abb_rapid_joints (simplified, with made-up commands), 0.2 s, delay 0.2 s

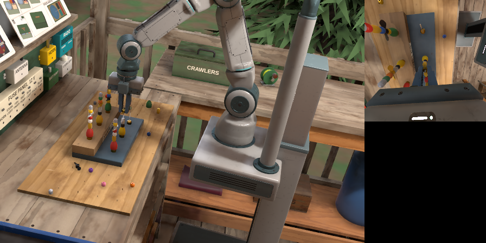R joints -1 15 27 117 -9 49 -63, 438 170 145, 0 0 -100, -100 -9 0, 11. Torso joints 518. Base. Camera 0 1448 865, 16 -86 -48, -96 -25 14
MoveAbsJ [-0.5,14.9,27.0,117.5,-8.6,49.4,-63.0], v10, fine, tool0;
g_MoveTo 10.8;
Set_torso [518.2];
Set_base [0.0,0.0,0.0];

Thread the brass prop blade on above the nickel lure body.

MoveAbsJ [-1.3,17.2,26.3,119.1,-10.3,45.7,-61.5], v50, fine, tool0;
g_MoveTo 0.4;
